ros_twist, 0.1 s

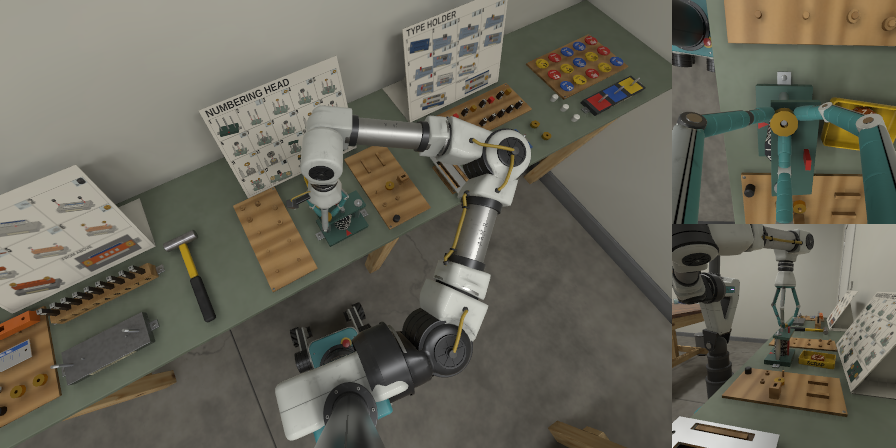R 436 -109 127, 0 1 -100, 93 -36 0, 24, tips 0 -18 199, 16 10 199, -16 10 200. Camera 140 -27 871, 34 -12 -93, -35 -94 0

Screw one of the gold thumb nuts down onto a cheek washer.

twist: {linear: {x: 0.002, y: 0.009, z: 0.000}, angular: {x: -0.01, y: -0.01, z: -2.01}}
gripper: {position: 0.009}
thumb: {thumb_x: 0.000, thumb_y: 0.012, thumb_z: -0.009}
index: {index_x: -0.012, index_y: -0.008, index_z: -0.010}
middle: {middle_x: 0.019, middle_y: -0.012, middle_z: -0.010}
